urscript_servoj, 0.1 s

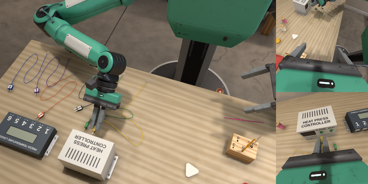R joints 52 61 -57 131 -150 80 67, 584 -286 65, 76 -6 -64, -7 -100 0, 7. L joints 46 50 -22 135 -78 83 -10, 411 141 189, 8 -74 -67, -99 -13 1, 110. Torso joints 499. Base. Camera 882 -64 814, -52 -14 -84, -27 96 0
servoj([0.9027, 1.0629, -0.9885, 2.2831, -2.6253, 1.3986, 1.1710]) # right
rq_move(239) # right
servoj([0.8012, 0.8760, -0.3844, 2.3603, -1.3616, 1.4469, -0.1764]) # left
rq_move(0) # left
set_torso([0.499])
set_base([0.000, 0.000, 0.0000])

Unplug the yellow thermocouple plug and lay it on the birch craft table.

servoj([0.8992, 1.0670, -0.9873, 2.2954, -2.6269, 1.4054, 1.1767]) # right
rq_move(255) # right
